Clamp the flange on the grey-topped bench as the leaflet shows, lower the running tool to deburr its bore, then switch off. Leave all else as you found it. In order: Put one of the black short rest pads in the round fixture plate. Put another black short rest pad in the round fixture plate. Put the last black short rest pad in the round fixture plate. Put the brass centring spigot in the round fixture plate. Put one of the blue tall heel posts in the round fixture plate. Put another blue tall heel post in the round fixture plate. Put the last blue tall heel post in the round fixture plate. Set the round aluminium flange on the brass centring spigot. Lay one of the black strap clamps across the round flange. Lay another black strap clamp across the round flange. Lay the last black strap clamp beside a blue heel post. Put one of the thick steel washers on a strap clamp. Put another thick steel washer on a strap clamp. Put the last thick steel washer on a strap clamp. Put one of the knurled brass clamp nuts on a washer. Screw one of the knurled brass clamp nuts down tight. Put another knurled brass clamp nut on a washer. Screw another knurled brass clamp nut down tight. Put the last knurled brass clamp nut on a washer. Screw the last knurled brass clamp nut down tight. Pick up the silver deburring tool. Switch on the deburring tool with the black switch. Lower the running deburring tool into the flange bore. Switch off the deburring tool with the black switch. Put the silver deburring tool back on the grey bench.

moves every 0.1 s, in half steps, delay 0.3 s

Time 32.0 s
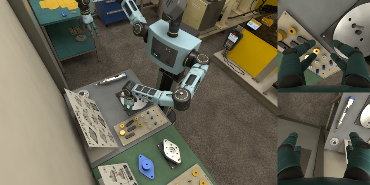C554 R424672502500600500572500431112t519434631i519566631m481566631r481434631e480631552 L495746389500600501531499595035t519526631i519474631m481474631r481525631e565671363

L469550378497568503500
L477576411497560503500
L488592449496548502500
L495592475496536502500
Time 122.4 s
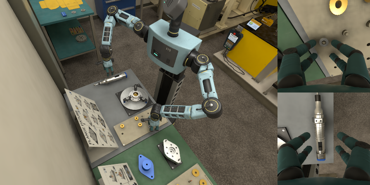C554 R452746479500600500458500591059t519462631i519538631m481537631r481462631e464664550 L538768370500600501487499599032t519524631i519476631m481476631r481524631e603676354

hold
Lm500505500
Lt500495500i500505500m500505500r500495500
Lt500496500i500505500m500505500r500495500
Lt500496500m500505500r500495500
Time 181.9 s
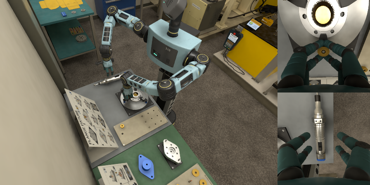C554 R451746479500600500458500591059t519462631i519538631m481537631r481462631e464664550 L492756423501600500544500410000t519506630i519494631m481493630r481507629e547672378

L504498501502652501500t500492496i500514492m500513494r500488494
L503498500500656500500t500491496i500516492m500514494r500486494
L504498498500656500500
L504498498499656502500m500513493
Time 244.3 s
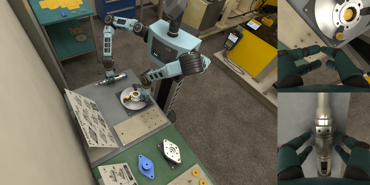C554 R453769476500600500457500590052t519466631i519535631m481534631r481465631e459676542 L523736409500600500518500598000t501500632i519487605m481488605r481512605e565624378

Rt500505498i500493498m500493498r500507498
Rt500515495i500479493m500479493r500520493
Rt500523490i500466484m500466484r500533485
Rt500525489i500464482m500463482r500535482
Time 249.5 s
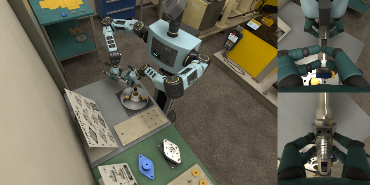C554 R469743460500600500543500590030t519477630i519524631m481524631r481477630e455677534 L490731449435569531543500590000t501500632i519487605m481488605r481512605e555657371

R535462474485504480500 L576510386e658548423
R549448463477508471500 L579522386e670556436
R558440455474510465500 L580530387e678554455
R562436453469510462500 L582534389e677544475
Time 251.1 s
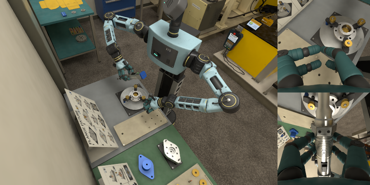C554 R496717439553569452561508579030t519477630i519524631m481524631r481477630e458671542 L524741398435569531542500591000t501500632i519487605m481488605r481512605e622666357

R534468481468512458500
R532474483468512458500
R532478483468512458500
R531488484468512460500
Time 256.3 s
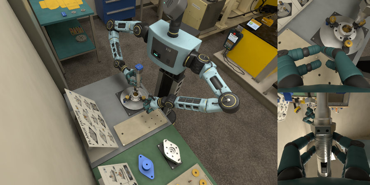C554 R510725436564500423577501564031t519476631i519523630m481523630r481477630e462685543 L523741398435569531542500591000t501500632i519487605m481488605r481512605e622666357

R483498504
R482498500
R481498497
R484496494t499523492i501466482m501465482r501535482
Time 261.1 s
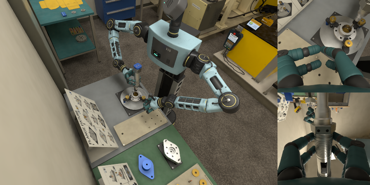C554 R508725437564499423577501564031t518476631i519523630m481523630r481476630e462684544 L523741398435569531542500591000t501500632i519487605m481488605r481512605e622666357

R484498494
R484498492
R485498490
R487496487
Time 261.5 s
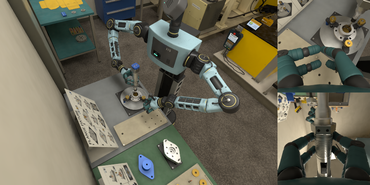C554 R505725437564499423577500564031t518476631i519523630m481523630r481476630e462684543 L523741398435569531542500591000t501500632i519487605m481488605r481512605e622666357

R490496487
R492496485
R496498483
R497498482e493506486
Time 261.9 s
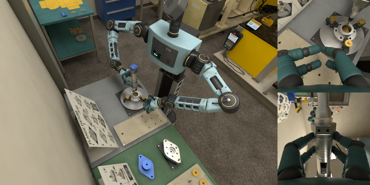C554 R503725435564499423577500564031t519476631i519524630m481523630r481476630e462685542 L523741398435569531542500591000t501500632i519487605m481488605r481512605e622666357

R503498481
R504498483
R507498482
R511498483
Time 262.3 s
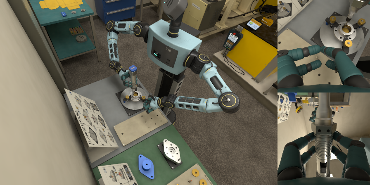C554 R502725432564499423577499564031t519477631i519524630m481523630r481476630e461687540 L523741398435569531542500591000t501500632i519487605m481488605r481512605e622666357

R513498485
R516496487
R519496490
R520496491
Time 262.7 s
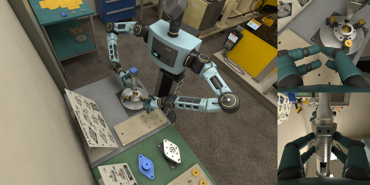C554 R503725429564500423577498564030t519477630i519524630m481523630r481476630e461689538 L523741398435569531542500591000t501500632i519487605m481488605r481512605e622666357

R522496495
R523496498
R523496504
R523496506
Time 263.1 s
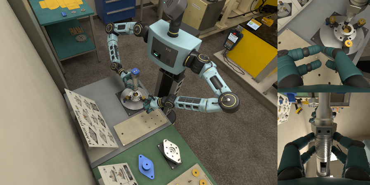C554 R506725428564500423577499564030t519477630i519524630m481523630r481476630e461690538 L523741398435569531542500591000t501500632i519487605m481488605r481512605e622666357

R522496508
R521496509
R518498512
R514496517
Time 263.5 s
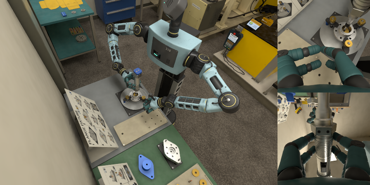C554 R509725428564500423577500564030t519477630i519523630m481523630r481476630e461690538 L523741398435569531542500591000t501500632i519487605m481488605r481512605e622666357

R503494521
R489488522
R480472517
R477458512
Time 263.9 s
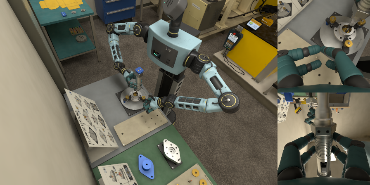C554 R511725430564501423577500564030t519477630i519523630m481523630r481476630e462690539 L523741398435569531542500591000t501500632i519487605m481488605r481512605e622666357

R484460507
Ri501466483m501465482r501536481
hold
hold
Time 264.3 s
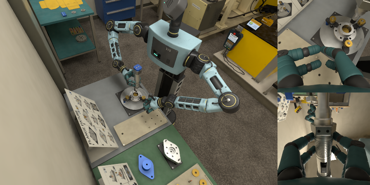C554 R507720433564500423577500564030t519476630i519523630m481523630r481476630e461685542 L523741398435569531542500591000t501500632i519487605m481488605r481512605e622666357

hold
hold
hold
hold
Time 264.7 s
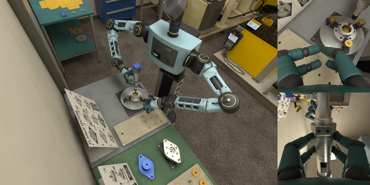C554 R507719433564500423577500564030t519476630i519523630m481523630r481476630e461684542 L523741398435569531542500591000t501500632i519487605m481488605r481512605e622666357

hold
hold
R500498503
hold
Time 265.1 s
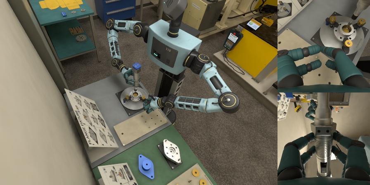C554 R507719433564500423577500564030t519476630i519523630m481523630r481476630e461684542 L523741398435569531542500591000t501500632i519487605m481488605r481512605e622666357

hold
hold
hold
R503470503
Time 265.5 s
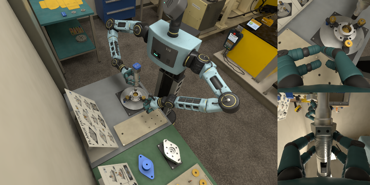C554 R507719433564500423577500564030t519476630i519523630m481523630r481476630e461684542 L523741398435569531542500591000t501500632i519487605m481488605r481512605e622666357

R504450501
R504448501500500503500
hold
hold
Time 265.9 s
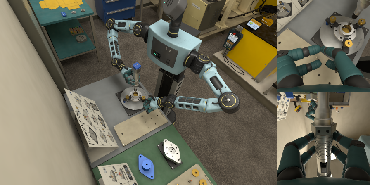C554 R507716433564500423577500564030t519476630i519523630m481523630r481476630e461682543 L523741398435569531542500591000t501500632i519487605m481488605r481512605e622666357

hold
hold
hold
hold
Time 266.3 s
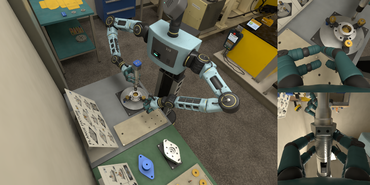C554 R507713433564501423577501564030t519476630i519523630m481523630r481476630e461679543 L523741398435569531542500591000t501500632i519487605m481488605r481512605e622666357

hold
hold
hold
hold
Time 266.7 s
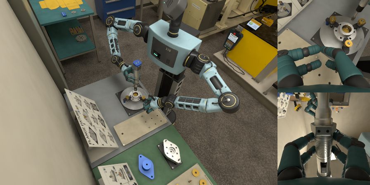C554 R507713433564501423577501564030t519476630i519523630m481523630r481476630e461679543 L523741398435569531542500591000t501500632i519487605m481488605r481512605e622666357

hold
hold
hold
hold
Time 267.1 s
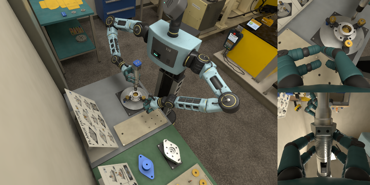C554 R507713433564501423577501564030t519476630i519523630m481523630r481476630e461680543 L523741398435569531542500591000t501500632i519487605m481488605r481512605e622666357

hold
hold
hold
hold
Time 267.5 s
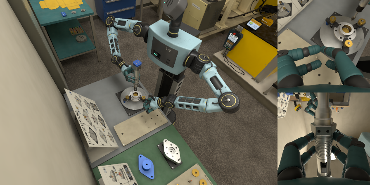C554 R507713433564501423577501564030t519476630i519523630m481523630r481476630e461680543 L523741398435569531542500591000t501500632i519487605m481488605r481512605e622666357

hold
hold
hold
hold
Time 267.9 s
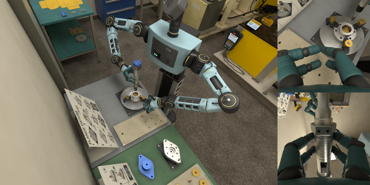C554 R507713433564501423577501564030t519476630i519523630m481523630r481476630e461680543 L523741398435569531542500591000t501500632i519487605m481488605r481512605e622666357

hold
hold
Ri501466484m501466482r501536481
hold
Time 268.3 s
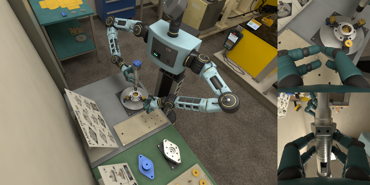C554 R507713433564501423577501564030t519476630i519523630m481523630r481476630e461680543 L523741398435569531542500591000t501500632i519487605m481488605r481512605e622666357

hold
R504476498508496509500
R507460495516494521500
R500456497524492530500
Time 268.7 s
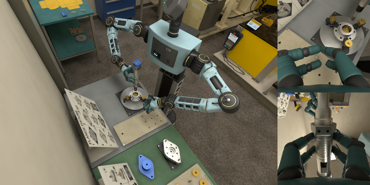C554 R507713433564501423577501564030t519477630i519523630m481523630r481476630e461680543 L523741398435569531542500591000t501500632i519487605m481488605r481512605e622666357

R491466505529490537500
R478484511529490540500
R473498514531490541500
R469510516531490541500
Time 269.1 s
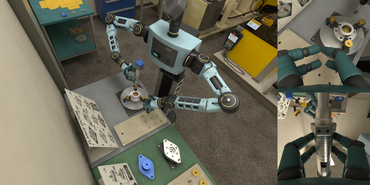C554 R507708432566517427574503568030t519477630i519523630m481523630r481476630e460674544 L523741398435569531542500591000t501500632i519487605m481488605r481512605e622666357

R468518517531490541500
R465524520531492541500
R464528522531492541500
R464532525532492540500
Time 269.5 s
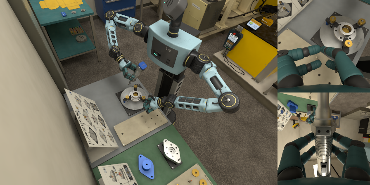C554 R503709435564542436568508573030t519477630i519523630m481523630r481476630e460670545 L523741398435569531542500591000t501500632i519487605m481488605r481512605e622666357

R463534526532490540500 L503494503
R461538528532490540500 L501472506e513496503
R459540531531490541500 L494446511e518500507
R458544535531490541500 L471426528
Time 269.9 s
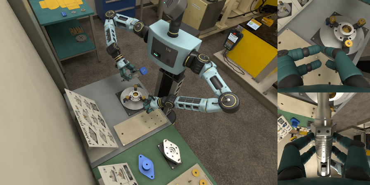C554 R497715438555565448562509578030t519477630i519523630m481523630r481476630e459670543 L523741398435569531542500591000t501500632i519487605m481488605r481512605e622666357

R455546538532490540500 L446424549
R454548540532488540500 L430442582
R450552542531488538500 L423464605
R447554545531488538500 L426482623
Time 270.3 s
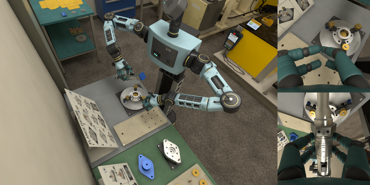C554 R490723444541583463556509582030t518477630i519523630m481523630r481476630e457673540 L520732401435569530542500591000t501500632i519487605m481488605r481512605e621666357

R446554549531488538500 L428490630500500503500
R445554553532488540500e494512485 L429492633
R444554555531488538500e496508489 L426494631
R445552553529490534500e498508490 L421496627
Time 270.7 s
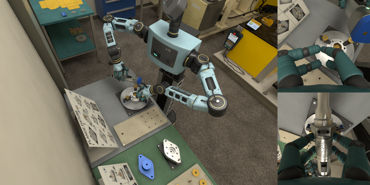C554 R482731449526594477550507586030t518477630i519523630m481523630r481476630e456675537 L510728415436570530542500591000t501500632i519487605m481488605r481512605e606668354

R450546547525492529500e499512494 L418500624
R468530533517494520500e499508494 L419506617
Re500506497 L422510610
R498504509 L431516596
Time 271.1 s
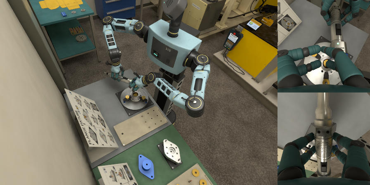C554 R472740457506600494545503589030t518477630i519523630m481523630r481476630e455676535 L498728434435570531543500590000t501500632i519487605m481488605r481512605e582676357

R505498504 L443518578
L462514552
L480510527
hold
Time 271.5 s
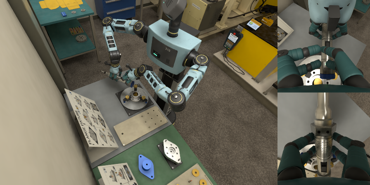C554 R469743461499600500543500590030t518477630i519523630m481523630r481476630e455678535 L484730452435570531542500591000t501500632i519487605m481488605r481512605e559683370

hold
hold
hold
hold
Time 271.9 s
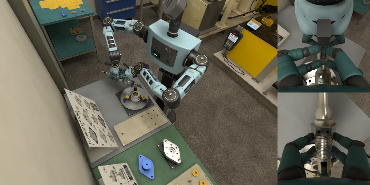C554 R469743461499600500543500590030t518477630i519523630m481523630r481476630e455678535 L481731455435569531542500591000t501500632i519487605m481488605r481512605e556684373

hold
L506498499
R506494499
hold
